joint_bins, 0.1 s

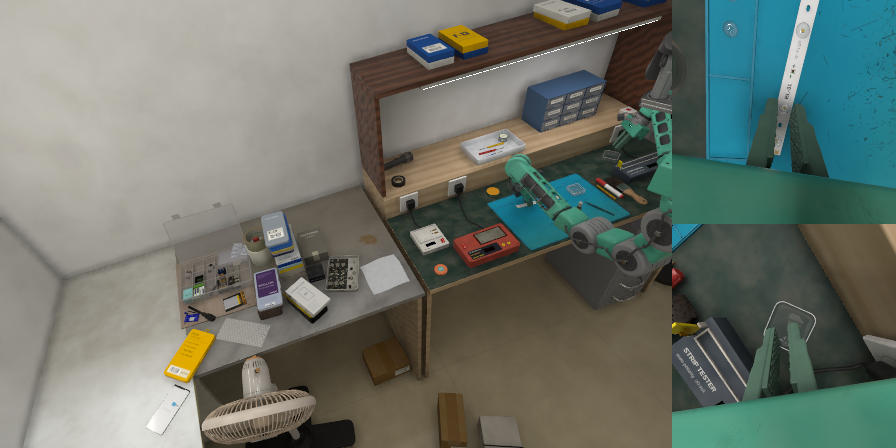R joints 52 1 36 80 137 161 23, 367 -543 59, 30 31 -91, 72 -69 0, 12. L joints -22 14 40 47 154 131 37, 483 -51 4, -19 -32 -93, -85 53 0, 16. Torso joints 210. Base. Camera -28 1292 1252, 60 -40 -69, -66 -73 -14

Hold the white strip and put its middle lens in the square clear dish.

127 130 120 130 136 117 136 0 128 128 128 128 128 128 128 1 128 128 128 128
